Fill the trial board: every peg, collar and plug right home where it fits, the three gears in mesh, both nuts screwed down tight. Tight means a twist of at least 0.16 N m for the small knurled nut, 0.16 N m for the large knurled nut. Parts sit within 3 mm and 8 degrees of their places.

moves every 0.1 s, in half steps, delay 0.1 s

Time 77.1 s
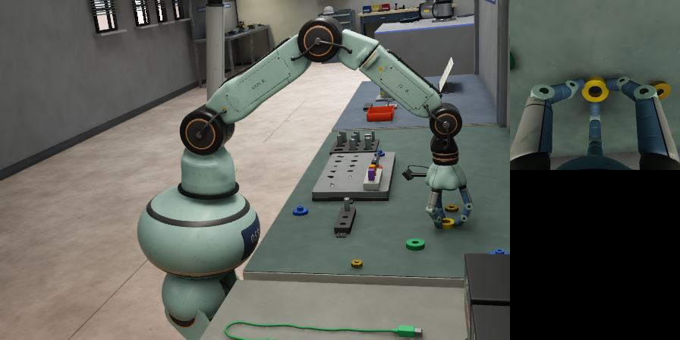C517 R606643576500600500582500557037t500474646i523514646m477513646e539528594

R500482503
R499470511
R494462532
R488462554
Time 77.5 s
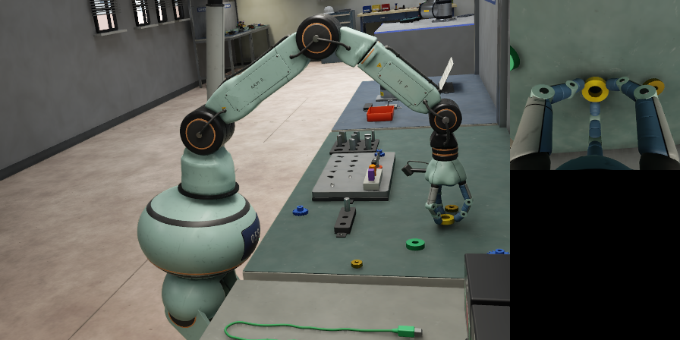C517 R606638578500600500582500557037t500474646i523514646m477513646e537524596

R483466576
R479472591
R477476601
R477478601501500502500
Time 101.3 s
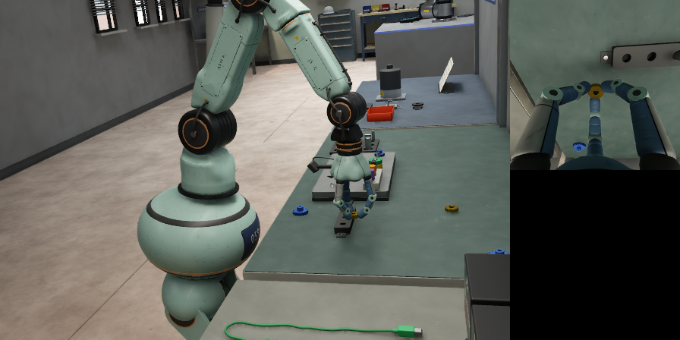C517 R549629578500600499575501566019t500484646i516510646m484509646e503495599

R515494602502492499500
R513496603502492499500
R513496606503492500500
R515496605503492500500
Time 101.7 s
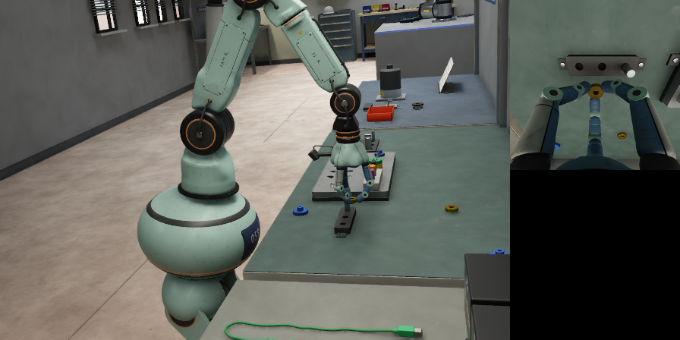C517 R552628601500600499571500571019t500484646i516510646m484509646e503494607

R515494605500492500500
R516494606500492500500
R516496606503492500500
R516496603503492500500
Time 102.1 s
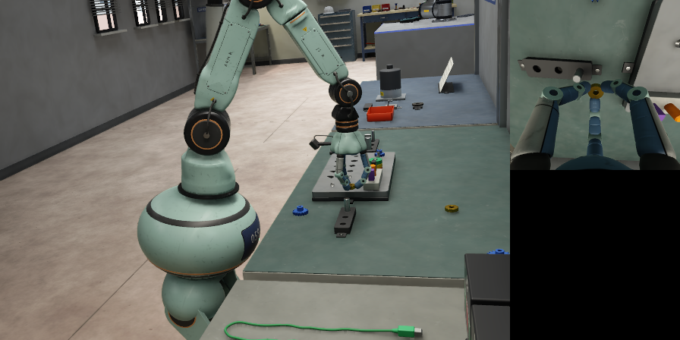C517 R555627621500600499567501574019t500484646i516510646m484509646e504494615

R515496605503492500500
R516496606502492499500
R516496606502492499500
R515496605503492500500
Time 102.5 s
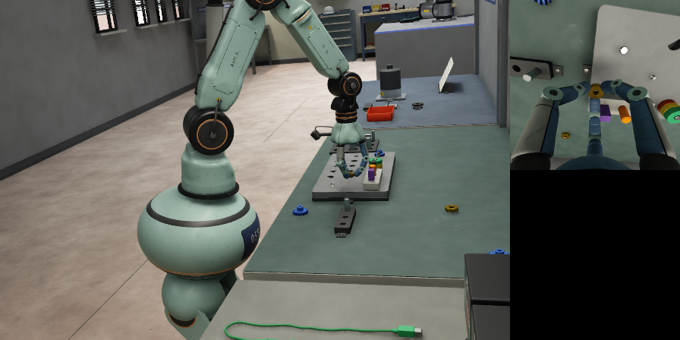C517 R558626644500600499562501578019t500484646i516510646m484509646e507496624

R514500600501492502500
R513512583
R509524561502496499500
R505530536t500510496i487492494m513493494
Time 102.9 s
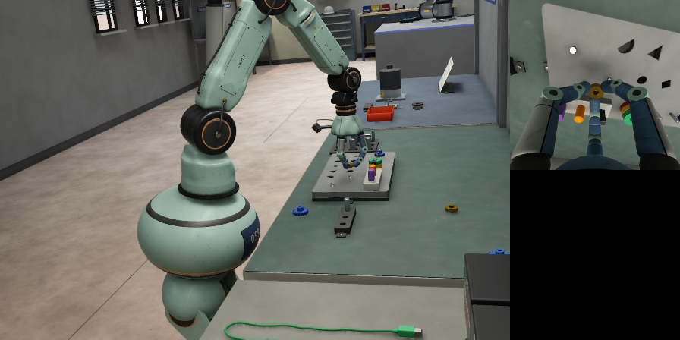C517 R561627664500600499559501581019t500484646i516510646m484509646e512501633

R503528518t500508496i489493494m511494494
R501520504t500508497i490493495m511495495
R500510500
Ri489494495m510494495
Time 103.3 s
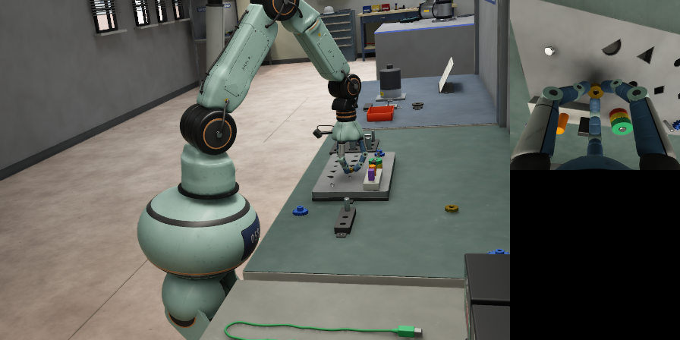C517 R561632667500600500558500581020t500483647i516509646m484509646e515503636

hold
hold
R500502500
R500506497
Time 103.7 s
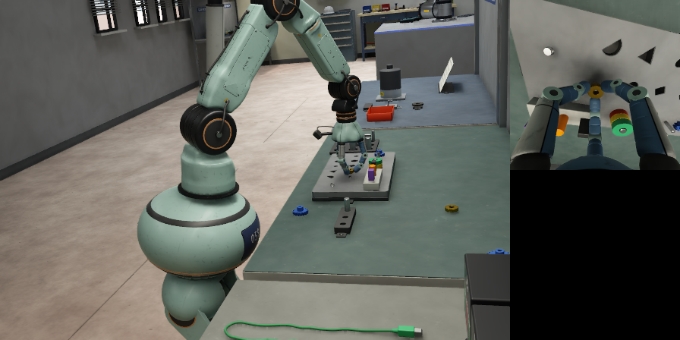C517 R562633667500600500558500581020t500483647i516509646m484509646e515503636

R500510497
R499510498
R500510500
hold
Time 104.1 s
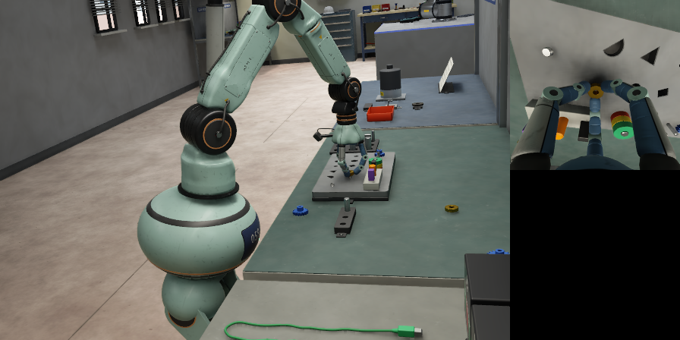C517 R561635667500600500558500581020t500483647i516509646m484509646e516504636

Rt500509496
Rt500510495i487493493m512493494
Rt500511495i486493493
R500500500500508500500t500515493i482490490m517490491
R500500500500532500500t500515492i481490489m518490489
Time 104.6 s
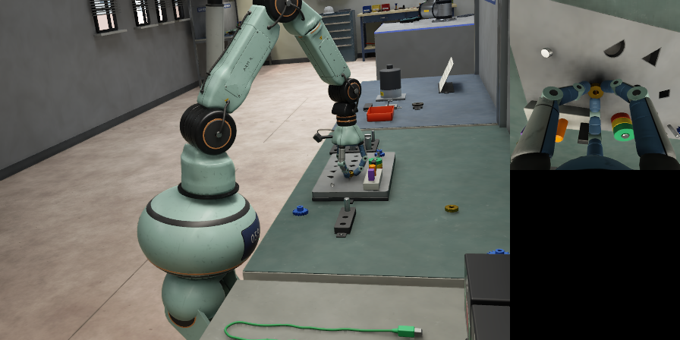C517 R561635667500600500559500581019t500484647i516509646m484509646e516504636

R500500500500560500500m518489489
R500500500500584500500
R503500500500596500500t500514493m516489490
R503500500499604498500i482490490m516489491
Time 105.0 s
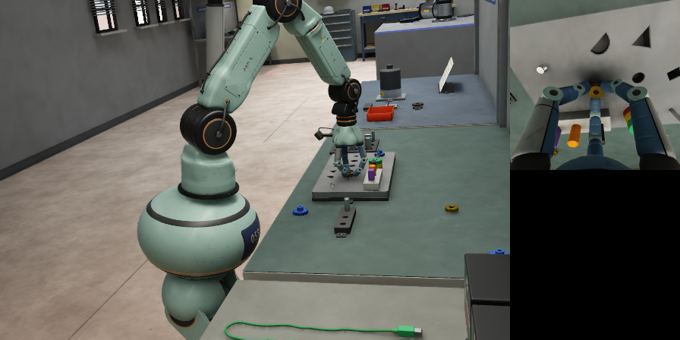C517 R561635667500600500590500544019t500484646i516509646m485509646e517504636

R502500499499606498500t500515493i480490489m517489490
R502500499500604500500
R502500499500604500500i480491489
R502500499500604500500m516489490
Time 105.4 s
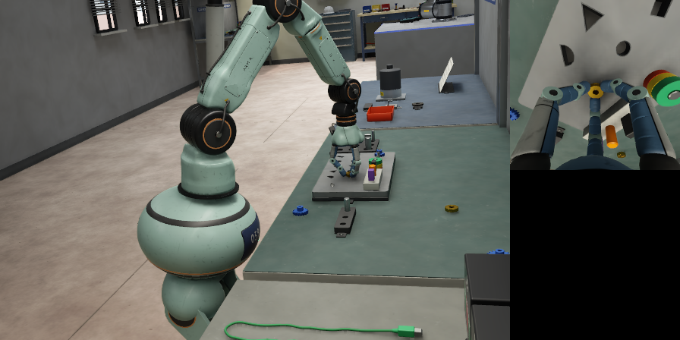C517 R561635667500600500591500458019t500483647i516508646m485509646e517504636

R502500499497604500500
R502500499497604500500
R500500497499606498500
R500500497500604500500
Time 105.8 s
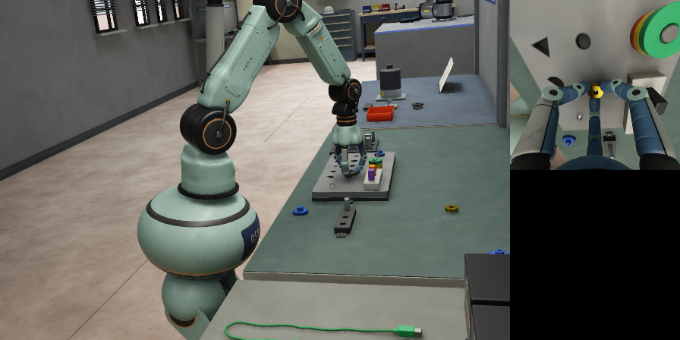C517 R561635667500600500535500406019t500483647i516509646m484508646e517504636

R500500497500604500500
R500500497497604500500
R499500498497600500500
R499500498500588500500
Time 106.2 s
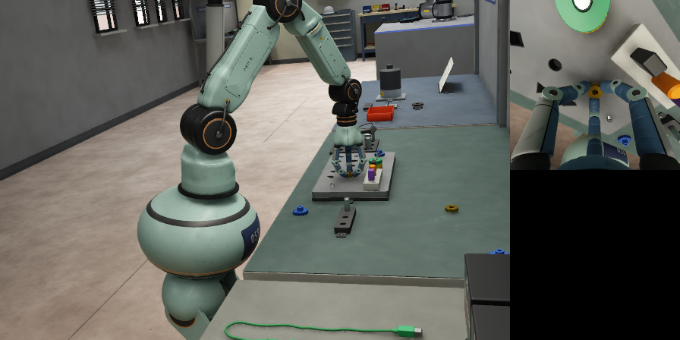C517 R562635667500600500468500405019t500483647i515509646m484508646e517505636

R499500496500564500500
R498500497498534501500
R499500498t500516492i483491490m518491490
hold
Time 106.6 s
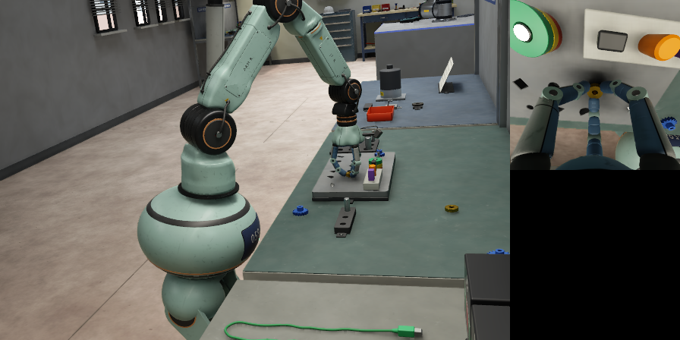C517 R562635667500600500434500425019t500483647i515509646m484508646e517505636

hold
R499500498500490500500t500511495i488493494m512494494
R498500497500476500500t500503499i497498499m503498499
R498500497500442500500t500498500i501501500m499501500
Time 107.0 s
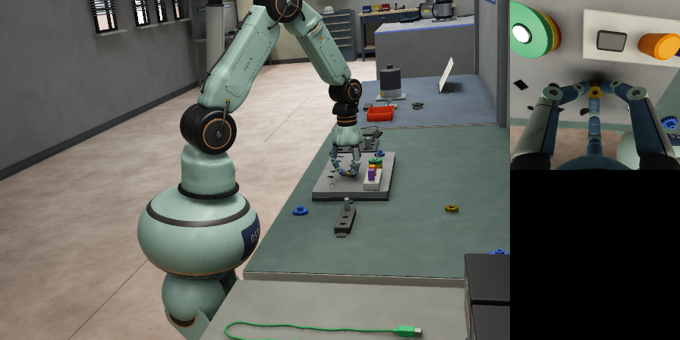C517 R562635667500600500440500420020t500483647i515509646m483508646e517504636

R499500498500410500500t500497500i503502500m497502500
R499502498501396502500t500494500i505503500m496504500
R499502498501394502500t500495499i505502500m496504500
R500500500500392500500i503501500m499502500
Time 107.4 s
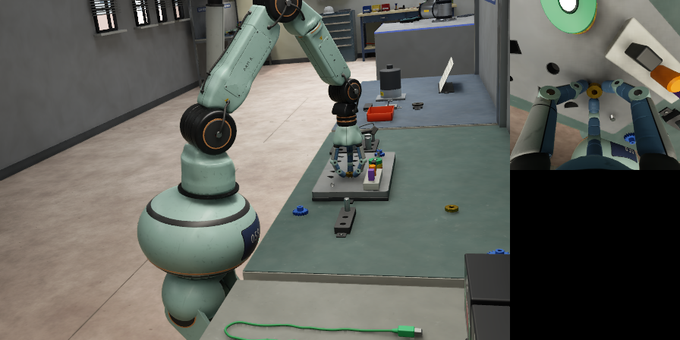C517 R561635667500600500498500400029t500477647i518511646m480510646e517505636

R501498502500394500500t500499499
R500500500500396500500
R500500500501394502500t500501500
R500500500501394502500
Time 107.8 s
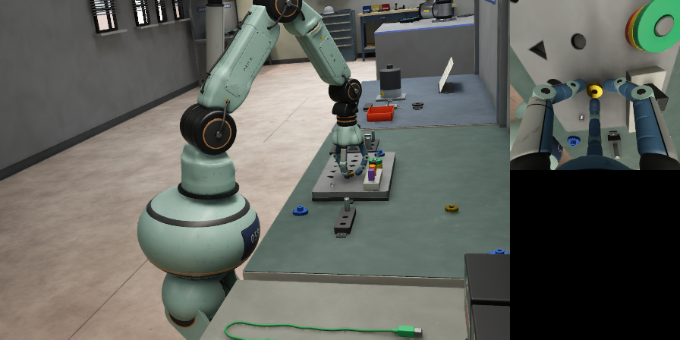C517 R561635667500600500570500428032t500475646i520512646m479511646e517505636

R500500500501394502500
R500500500500394500500
R500500500502394499500
R500500500503396500500
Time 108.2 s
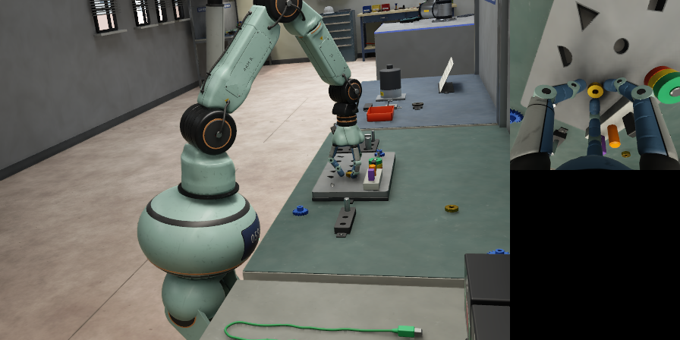C517 R561635667500600500599500510031t500476646i520512646m479511646e517504636

R500500500501394502500
R500500500500394500500m500501500
R500500500500396500500
R500500500500396500500
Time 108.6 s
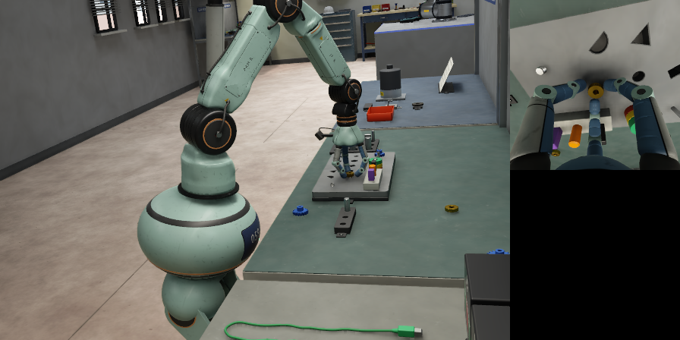C517 R561635667500600500570500572032t500476646i520512646m479512646e517504636

R500500500500394500500
R500500500501394502500
R500500500501396502500
R500500500500394500500
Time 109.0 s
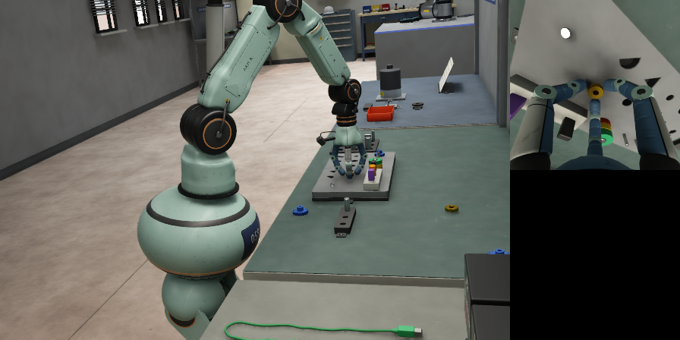C517 R561635667500600500498500600032t500476646i520512646m479512646e517505636

R500500500500394500500
R500500500500392500500
R500500500501394502500
R500500500501396502500
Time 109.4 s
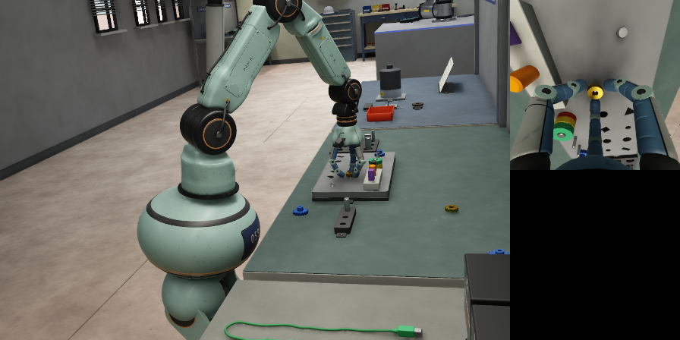C517 R561635667500600500427500568032t500476646i520512646m479512646e517505636

R500500500502394499500
R500500500502394499500
R500500500500398500500t500504500i496498500m504498500
R500500500500416500500
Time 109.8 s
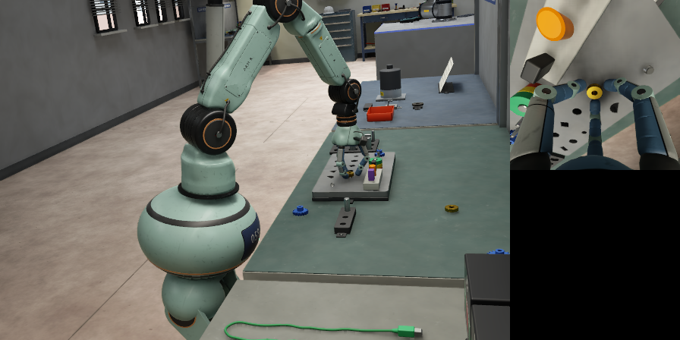C517 R561635667500600500400500495032t500476646i520512646m479512646e517505636

R500500500501440502500t500504500i496498500m504498500
R500500500501468502500t500504500i496498500m504497500
Rt500499500i496498500
Rt500499500i496497500m499500500
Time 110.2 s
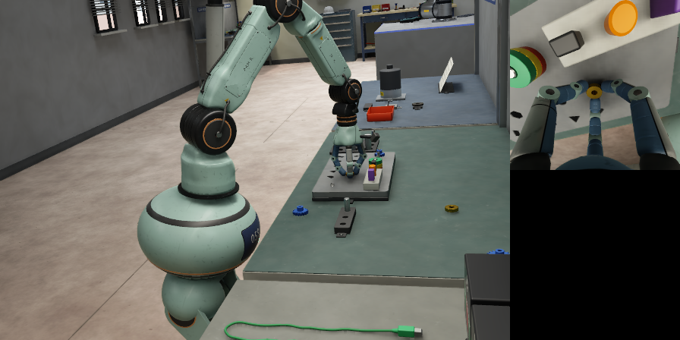C517 R562635667500600500409500459023t500480647i516510647m483510647e517505636

Rt500504499i497497498m504497498
R500500500500506500500t500511496i490494494m512493494
R500500500499528498500t500512495i487493492m515492492
R500500500499556498500m514492493
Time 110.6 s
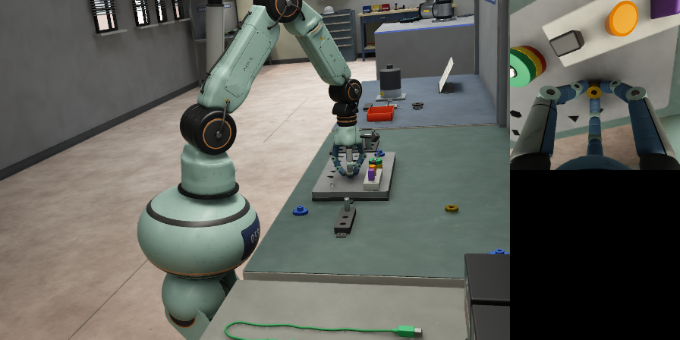C517 R561635667500600500407500463020t500481647i514508646m484510646e517505636

R500500500500582500500
R500500500500600500500m512491493
R500500500500608500500t500511495i487493493m513491493
R500500500499610498500t500512494i485492491m515489491
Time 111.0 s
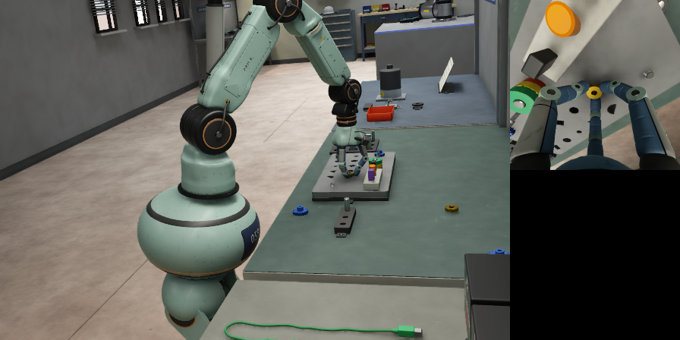C517 R561635667500600500403500526019t500482646i514508646m485510646e517504636

R502500499497610500500t500514493i483491490m517488490
R502500499498608501500t500514493i482491489m518488489
R502500499500612500500
R502498499500612500500
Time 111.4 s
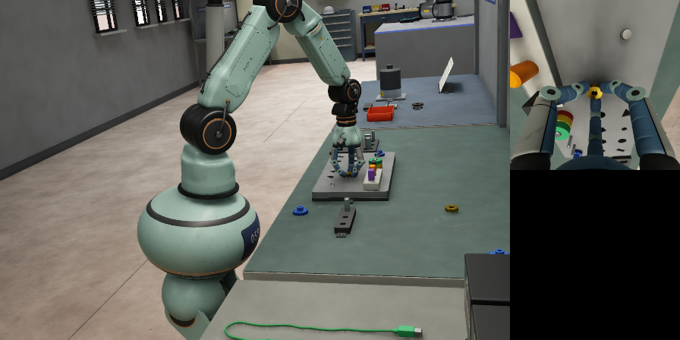C517 R561635667500600500464500593019t500482646i514509646m485510646e517505636

R502498499500608500500
R502500499497610500500
R500500497497610500500
R500498497500610500500
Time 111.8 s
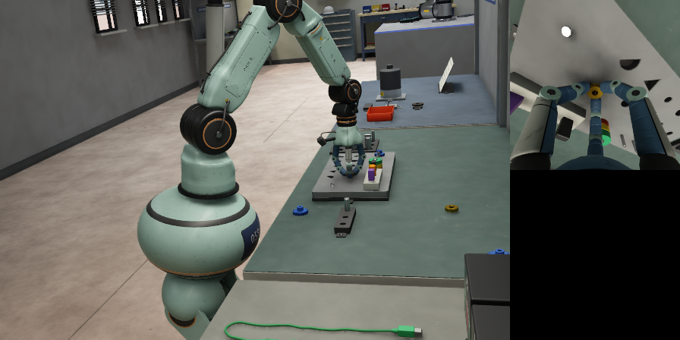C517 R561635667500600500544500590019t500483646i515509646m485510646e517505636

R500498497500610500500
R500500497500608500500
R499500498499608498500i481492490m516487490
R499498498497612500500
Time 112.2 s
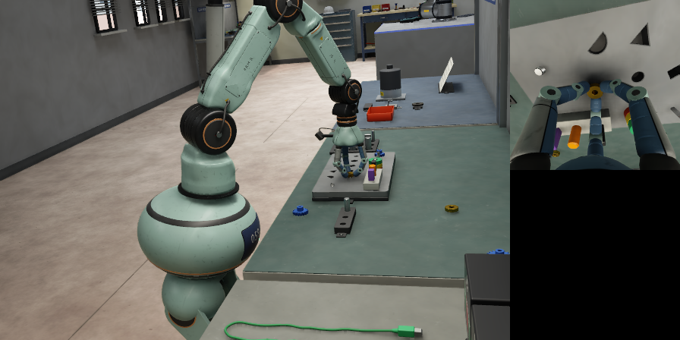C517 R562635667500600500592500538019t500482646i515508646m486510646e517505636

R500498497498610501500i480492489
R500500497500610500500
R499500498500610500500
R499498498500610500500
